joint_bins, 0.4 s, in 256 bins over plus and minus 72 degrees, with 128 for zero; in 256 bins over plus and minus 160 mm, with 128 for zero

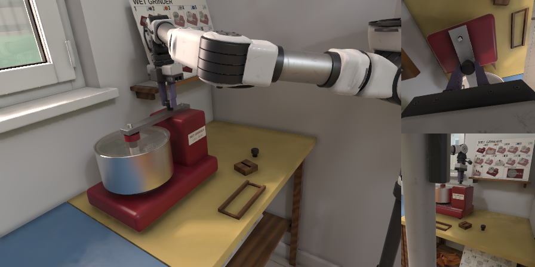R joints -29 100 83 80 81 99 61, 813 -117 270, 0 0 -100, -92 39 0, 29. Torso joints 645. Base. Camera 447 638 498, 31 -87 -38, -95 -30 -8

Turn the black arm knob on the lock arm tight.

129 125 125 128 132 131 212 41 128 128 128 128
